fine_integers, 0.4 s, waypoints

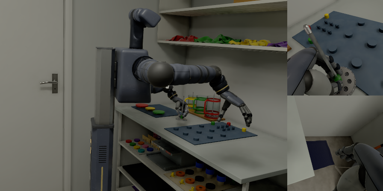R 399 -440 240, 0 0 -100, 87 -50 0, 96, tips 15 -12 123, 21 106 124, 4 106 125, -13 107 122, -28 104 102. L 445 296 70, -12 -43 -89, -96 26 0, 8, tips 16 -35 124, 25 -57 125, 5 -59 125, -10 -43 56, -22 -42 51. Base. Camera -263 -1557 565, 23 96 -19, 97 -22 5
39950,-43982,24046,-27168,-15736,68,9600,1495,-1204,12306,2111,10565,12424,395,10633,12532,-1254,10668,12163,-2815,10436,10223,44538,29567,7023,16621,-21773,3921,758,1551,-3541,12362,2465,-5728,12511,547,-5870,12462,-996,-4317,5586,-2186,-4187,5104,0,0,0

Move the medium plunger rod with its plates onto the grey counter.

39922,-44023,24037,-27168,-15738,62,9600,1492,-1200,12307,2112,10562,12425,393,10631,12533,-1256,10666,12164,-2816,10434,10224,48392,35264,6964,22015,-17867,4712,0,1748,-4984,11865,2297,-5043,12276,597,-5168,12180,-1007,-4344,5568,-2150,-4187,5102,0,6,0
